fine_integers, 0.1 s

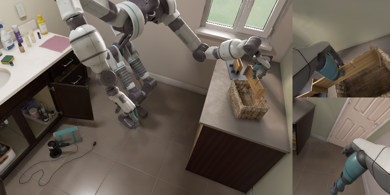R 473 -611 891, 0 0 -100, 100 0 0, 119, tips 21 -14 152, 30 130 154, 6 130 155. L 904 244 908, 0 -1 -100, -82 -58 0, 1, tips 21 -46 153, 29 -67 155, 6 -68 154. Base. Camera 970 -1148 1758, -41 59 -70, 78 62 6
47334,-61101,89134,22209,22212,-23,11900,2129,-1360,15190,2994,12960,15360,575,13027,15451,90373,24395,90839,27852,-14393,34,64,2131,-4650,15279,2911,-6714,15457,561,-6794,15447,0,0,0

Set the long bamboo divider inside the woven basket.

47319,-61119,89138,22210,22213,3,11900,2125,-1353,15192,2996,12954,15362,572,13023,15453,91685,20754,90664,27969,-14363,87,59,2259,-6004,14836,2931,-5769,15095,594,-6344,15251,0,2,-1
